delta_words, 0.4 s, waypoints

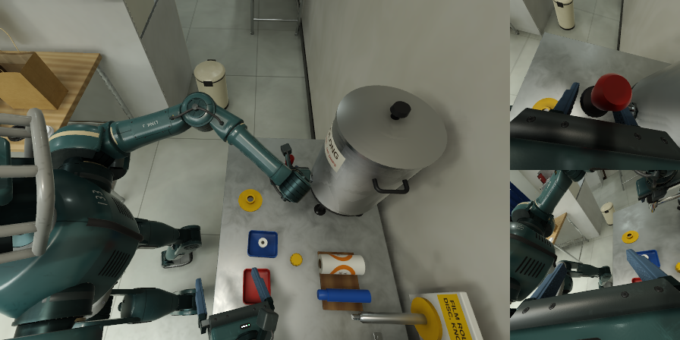R -50 547 39, -33 46 82, 93 30 21, 110. L 110 682 383, 3 75 66, 100 -1 -4, 57. Base. Camera 839, 1 87 48, 100 -1 0

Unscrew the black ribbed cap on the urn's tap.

L right 6 near 1 cw 29 B500500500
